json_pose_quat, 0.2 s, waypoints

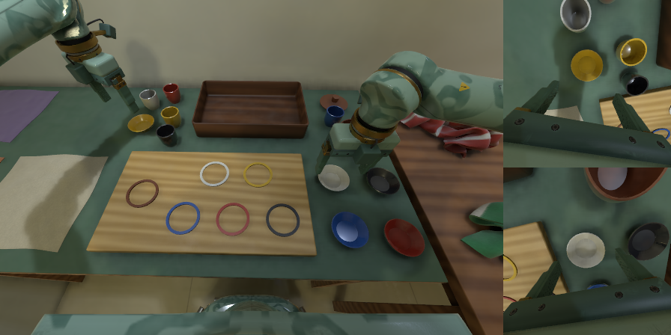R 443 -210 62, 0 0 -100, 0 -100 0, 94. L 618 348 114, -1 -1 -100, -45 -89 1, 94. Base. Head 0 56. Camera 192 0 439, 56 0 -83, 0 -100 0
{"right": {"position": [0.443, -0.210, 0.062], "rotation": [0.001, -1.000, 0.001, 0.002], "gripper": 0.094}, "left": {"position": [0.618, 0.348, 0.114], "rotation": [0.003, 0.973, -0.233, -0.003], "gripper": 0.094}, "base": [0.000, 0.000, 0.000], "head": [0.000, 0.978]}

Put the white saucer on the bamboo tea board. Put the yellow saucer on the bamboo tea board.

{"right": {"position": [0.443, -0.210, 0.063], "rotation": [0.002, -1.000, 0.000, 0.001]}, "left": {"position": [0.632, 0.344, 0.093], "rotation": [0.001, 0.968, -0.251, 0.005]}}
